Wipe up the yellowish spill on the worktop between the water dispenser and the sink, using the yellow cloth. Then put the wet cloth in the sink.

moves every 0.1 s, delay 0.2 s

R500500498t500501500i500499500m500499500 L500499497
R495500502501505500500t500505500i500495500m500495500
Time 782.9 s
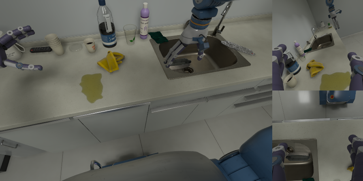C555 R550591348499600500403499476126t500425646i512574647m488574647e571499271 L409572340592507539533544416126t500575645i512426647m488426647e387530247

R485503507502512501500
R475506513502520502500t500504500i500496500m500496500
R468507517503527503500t500504500i500496500m500496500 L499499497
R466508518504531504500t500500501i500499500m500499500
R466508517504533505500t500509503i500493502m500493502
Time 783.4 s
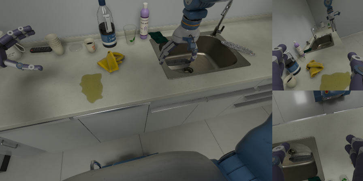C555 R543593353498600502400498496121t500430646i512568647m488568647e564499274 L408572340592507539533543416126t500575645i512426647m488426647e387530247

R468507516504534506500t500502500i500501500m500501500
R471506515504534507500t500510502i500492502m500492502
R471506515503534507500t500519502i500485502m500485502
R472506515503533507500t500497499i500503499m500503499
R473506514502533508500t500502499i500499500m500499500
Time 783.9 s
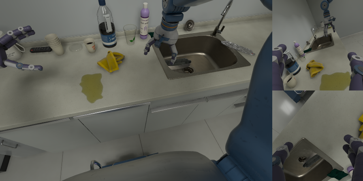C555 R526597362494599511416489553107t500438648i512562648m488562648e549502279 L408572340592507539533543416126t500575645i512426647m488426647e387530247

R474506513502533509500t500487496i500509497m500509497
R474507512502532509500i500505498m500505498
R474507513502532509500t500493498
R474507513501533510500
R474507513501532510500
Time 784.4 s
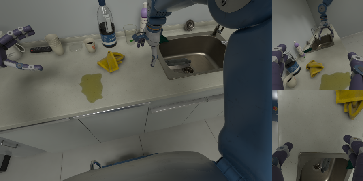C555 R511601370489598519462479590112t500435646i512564647m488564647e538507283 L408572340592507539533543416126t500575645i512426647m488426647e387530247

R474507512501532511500
R472508513501532512500
R472508513500532512500
R471509513499532513500
R471510514499531513500
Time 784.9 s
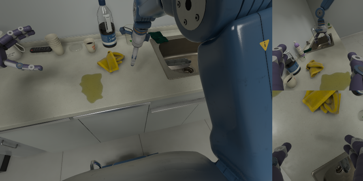C555 R497605378484595527522477595115t500433645i512565647m488565647e529513287 L408572340592507539533543416126t500575645i512426647m488426647e387530247

R468512515499531514500
R466513515499530514500
R464514516499530514500
R464516517499525512500
R466516516499516509500
